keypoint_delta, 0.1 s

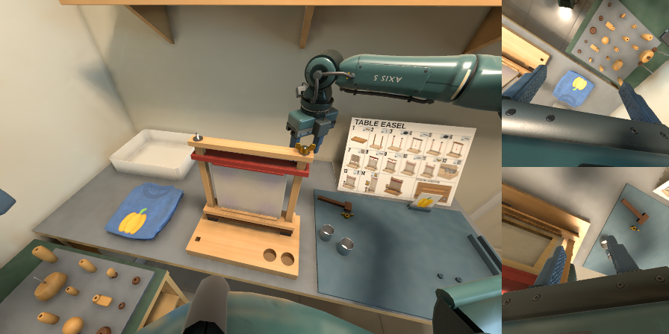R 146 310 417, 0 100 4, 91 -2 42, 62. L -341 168 122, 0 100 0, -99 0 -17, 110. Base. Camera 608, 0 66 75, 100 0 0

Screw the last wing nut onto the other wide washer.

R538536498497500506503500491 L500500500 B500500500
